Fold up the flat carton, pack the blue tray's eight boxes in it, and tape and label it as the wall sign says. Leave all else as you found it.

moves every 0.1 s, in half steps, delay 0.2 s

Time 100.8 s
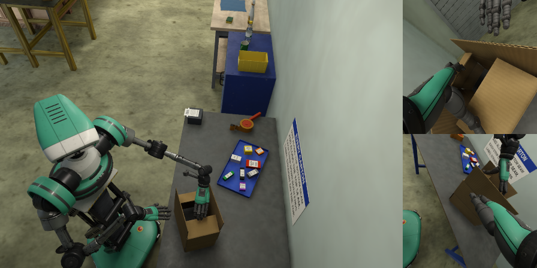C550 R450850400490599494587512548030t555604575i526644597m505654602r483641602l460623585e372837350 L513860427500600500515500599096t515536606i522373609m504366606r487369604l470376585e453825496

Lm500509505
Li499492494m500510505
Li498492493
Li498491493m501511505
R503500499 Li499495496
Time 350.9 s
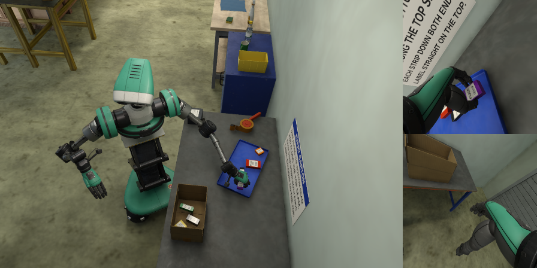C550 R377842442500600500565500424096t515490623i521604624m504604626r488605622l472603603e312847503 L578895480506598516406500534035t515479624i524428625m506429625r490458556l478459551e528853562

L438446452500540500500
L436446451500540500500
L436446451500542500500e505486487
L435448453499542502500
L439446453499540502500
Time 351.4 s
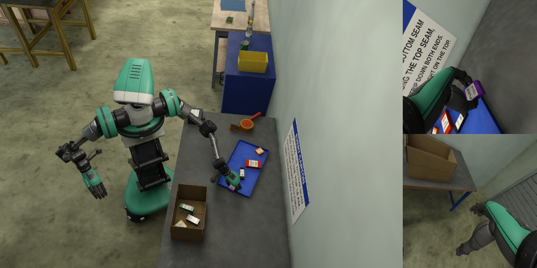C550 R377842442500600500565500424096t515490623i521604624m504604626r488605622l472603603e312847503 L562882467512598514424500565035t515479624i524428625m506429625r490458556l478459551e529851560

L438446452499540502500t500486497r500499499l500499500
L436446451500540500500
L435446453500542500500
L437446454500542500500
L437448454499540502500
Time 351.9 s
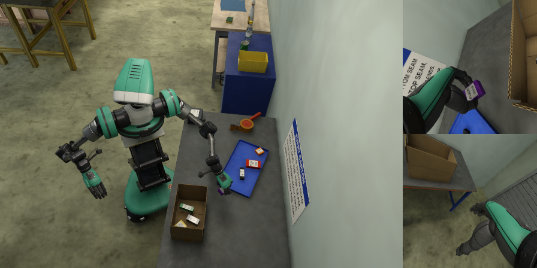C550 R377842442500600500565500424096t515490623i521604624m504604626r488605622l472603603e312847503 L546868455516598509452500588035t515479624i524428625m506429625r490457556l478458551e528847553

L437452454499540502500
L437462454500540500500
L438476452500542500500
L438488452500540500500
L437496454499540502500
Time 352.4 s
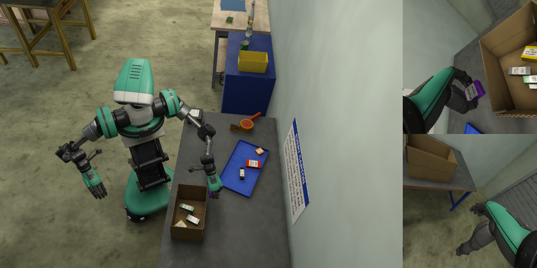C550 R377842442500600500565500424096t515490623i521604624m504604626r488605622l472603603e312847503 L532859444517598504482499598035t515479624i524428625m506429625r490457556l478458551e525843543

L437498454497540501500
L437498454498542499500
L439498455500540500500
L441498456500538500500
L448500463499532502500
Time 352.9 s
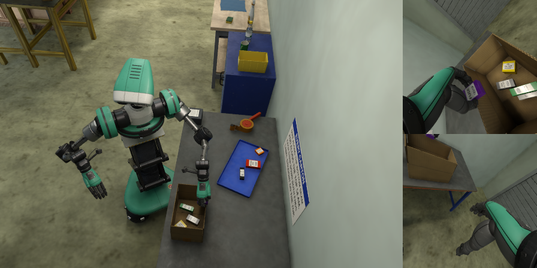C550 R377842442500600500565500424096t515490623i521604624m504604626r488605622l472603603e312847503 L516858431517598497518499598035t515479624i524428625m506429625r490457556l478458551e518840533

L463498474497524501500
L481500488500514500500
L493498495
hold
hold
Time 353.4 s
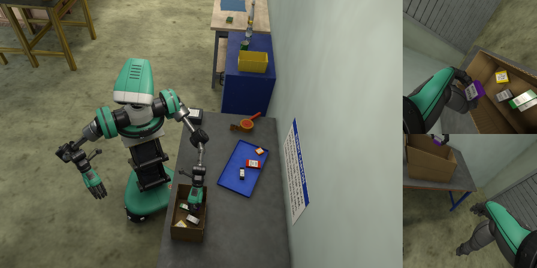C550 R377842442500600500565500424096t515490623i521604624m504604626r488605622l472603603e312847503 L508858425516598494536499593035t515479624i524428625m506429625r490457556l478458551e514838528

L499514502497502501500
L497534503
L497566503500502500500
L497590501e498530516
L500606500
L502608501
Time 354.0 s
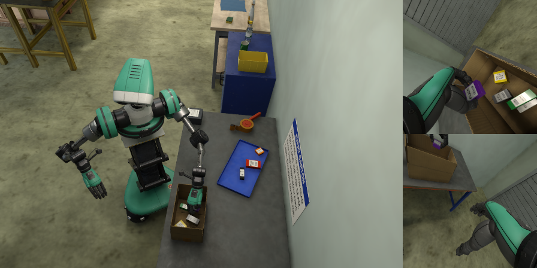C550 R377842442500600500565500424096t515490623i521604624m504604626r488605622l472603603e312847503 L507870425516599494537500593035t515479624i524428625m506429625r490457556l478458551e513843530

L499610502
L499606502
L499588502
L500566500
L498540499
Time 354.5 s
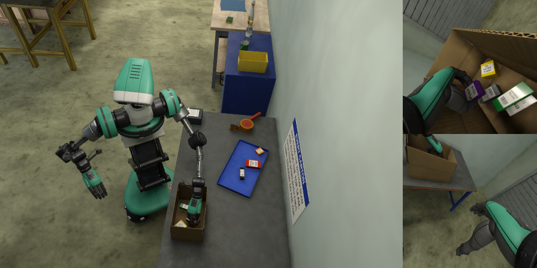C550 R377842442500600500565500424096t515490623i521604624m504604626r488605622l472603603e312847503 L508895426516599494537500593035t515479624i524428625m506429625r490457556l478458551e510852533

L500522500
hold
L500500500
hold
hold
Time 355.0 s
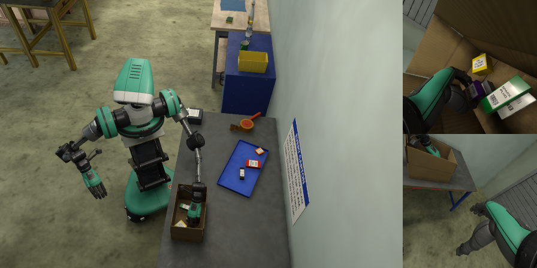C550 R377842442500600500565500424096t515490623i521604624m504604626r488605622l472603603e312847503 L507903426516599494537500593035t515479624i524428625m506429625r490457556l478458551e508853533

hold
hold
L500498500
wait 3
L500502500
L500506500
L500508500
L499508502
L499506502
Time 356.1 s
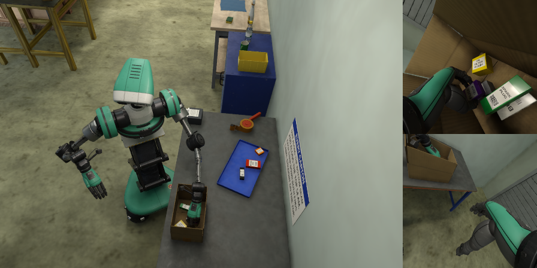C550 R377842442500600500565500424096t515490623i521604624m504604626r488605622l472603603e312847503 L507904425516598494537500593035t515479624i524428625m506429625r490457556l478458551e508853533

L499504502
L500498500
L500498500
hold
hold
hold
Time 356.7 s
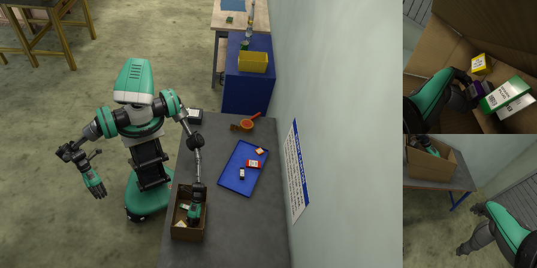C550 R377842442500600500565500424096t515490623i521604624m504604626r488605622l472603603e312847503 L507904425516599494537500593035t514479624i523428625m506429625r490457556l478458551e508853533

hold
Lt500493499i500504499m500504499
Lt500499500i500501500m500501500
Lt500501500i500499500m500499500
Lt500501500i500498500m500498500
Lt500501500i500497500m500498500
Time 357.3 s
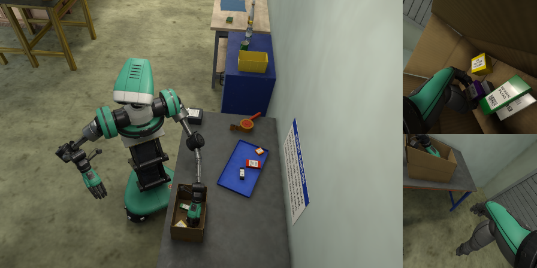C550 R377842442500600500565500424096t515490623i521604624m504604626r488605622l472603603e312847503 L507904425516599494537500593039t514481625i524427625m506427625r490457556l478458551e508853533

Lt500502500i500497500m500497500
Lt500505500i500495500m500494500r500501502l500501501
Lt501504500m500495500r500502506l500501503
Li500497500r500501505l500501503
Lr500501503l501502506
Lr500502504l500501503
Ll500500503
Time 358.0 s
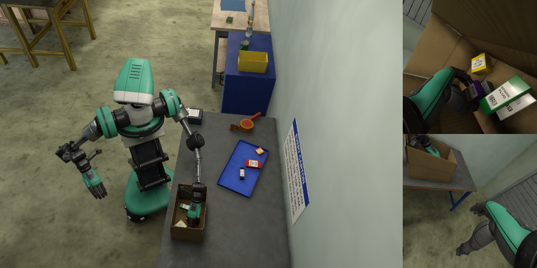C550 R377842442500600500565500424096t515490623i521604624m504604626r488605622l472603603e312847503 L507904425516599494537500593049t515485625i524422625m506421626r490459561l478459554e508853533

L500496500l500500502
L500488500r500500502l501501503
L502472501l501501502
L502450501r500499501
L500426500r500499501
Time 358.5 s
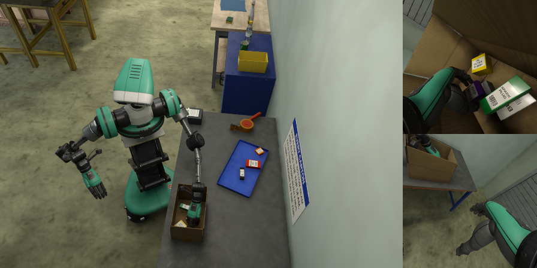C550 R377842442500600500565500424096t515490623i521604624m504604626r488605622l472603603e312847503 L507903425516599494537500593049t515486625i524421625m506421626r490461565l478461559e508853533

L500406500
L500396500
L500390500
L500392500
L500396500
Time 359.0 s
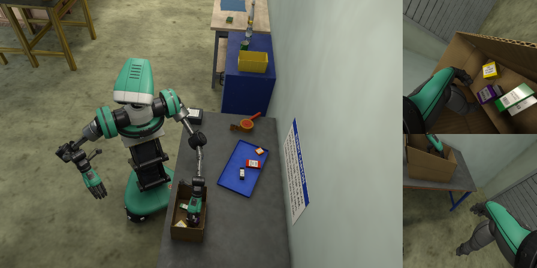C550 R377842442500600500565500424096t515490623i521604624m504604626r488605622l472603603e312847503 L507881425516598493537500593049t515486625i524421625m506421626r490460566l479461559e512846532

L500412500
L500436500
L500464500
L500484500
hold
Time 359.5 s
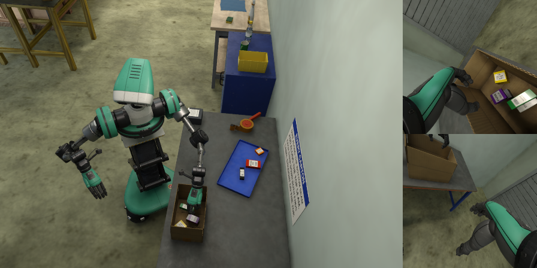C550 R377842442500600500565500424096t515490623i521604624m504604626r488605622l472603603e312847503 L507859425516598493537500593049t515486625i524421625m506421626r490460566l479461559e513839528

hold
hold
L509498510t500505500i500495500m500495500
L522498524500496500500t500508500i500491500m500492500
L546498550500490500500
L562498569500486500500
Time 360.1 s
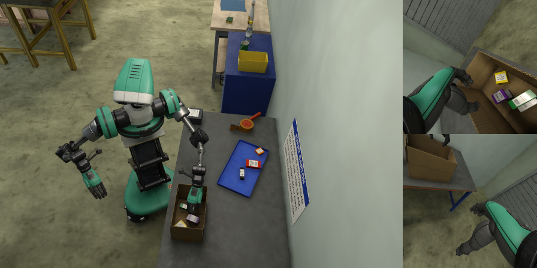C550 R377842442500600500565500424096t515490623i521604624m504604626r488605622l472603603e312847503 L509858426516598494537500593054t515488625i524419625m506419626r490460566l479461559e515839530

L574498583500484500500e555518575
L577504586500484500500m500499500
L580512588502482501500
L579520587502482501500
L577526586502482501500
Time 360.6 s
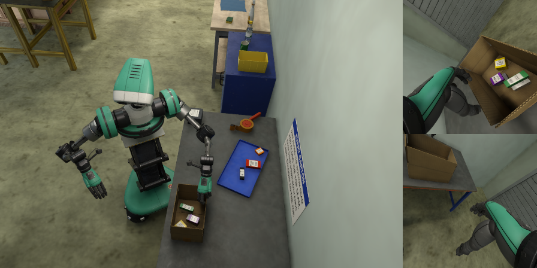C550 R377842442500600500565500424096t515490623i521604624m504604626r488605622l472603603e312847503 L525859445517598495525500597066t515493625i524413625m507413625r490460566l479461559e527844549

L576530584500484500500
L576534584500484500500
L577534584500482500500
L577532586502482501500
L577532586502484501500
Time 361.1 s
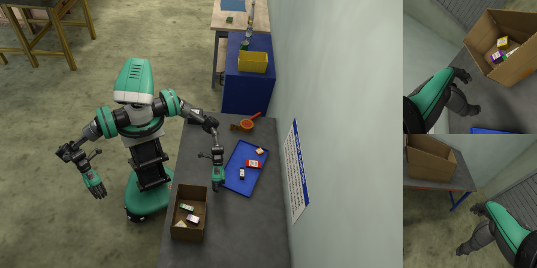C550 R377842442500600500565500424096t515490623i521604624m504604626r488605622l472603603e312847503 L546867469518598498508501600066t515494625i524413625m507413625r490460566l479461559e534846573

L575532585502484501500
L575534585500482500500
L577534586500482500500
L579534587500482500500e504446578
L577532586500482500500e501442570
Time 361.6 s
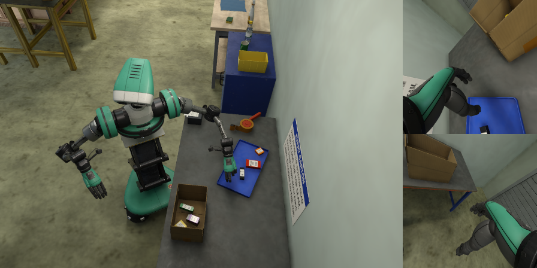C550 R377842442500600500565500424096t515490623i521604624m504604626r488605622l472603603e312847503 L565875491517599501493500600066t515494625i524413625m507413625r490460566l479461559e536840595

L577532586500484500500e497452559
L575532585503484499500e490482546
L574536587503482499500
L573536589502482501500
L575536590502482501500
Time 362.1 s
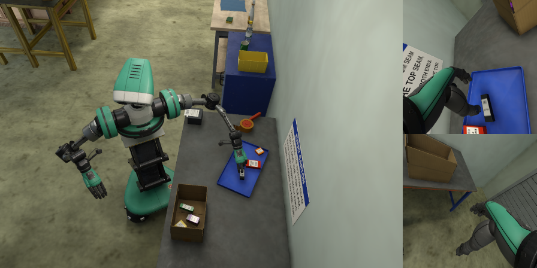C550 R377842442500600500565500424096t515490623i521604624m504604626r488605622l472603603e312847503 L584883512517598503479501598066t515494625i524413625m507413625r490460566l479461559e534833610

L574534587502482501500
L574534587503484499500
L573534585501484498500
L573534585500484500500
L573536585500482500500e499504497
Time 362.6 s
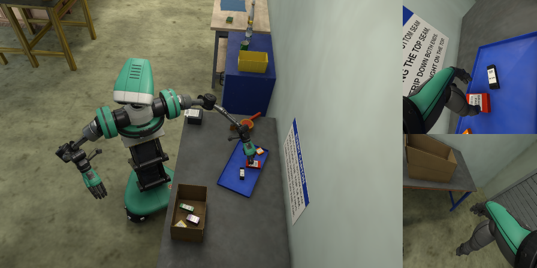C550 R377842442500600500565500424096t515490623i521604624m504604626r488605622l472603603e312847503 L603892535516599506465500594066t515494625i524413625m507413625r490460566l479461559e529840614

L573534585503482499500
L570534581503484499500
L564534575500486500500
L549526555500488500500
L531516535501492498500
